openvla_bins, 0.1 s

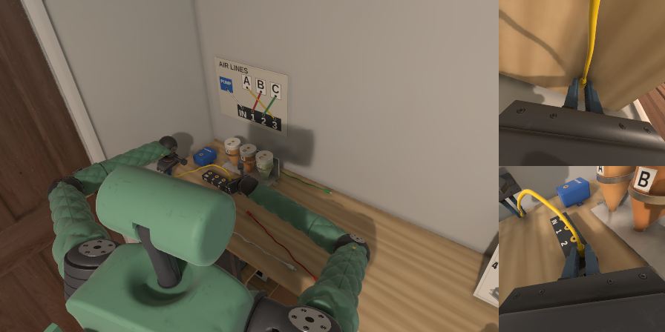R -86 75 1617, -42 -7 90, 85 -36 37, 12. L -413 49 1726, -17 70 70, -46 57 -68, 13. Base. Camera 1094, -6 -79 -61

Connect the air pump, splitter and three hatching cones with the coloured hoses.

128 128 128 128 128 128 0 128 128 128 128 128 128 0 128 128 128
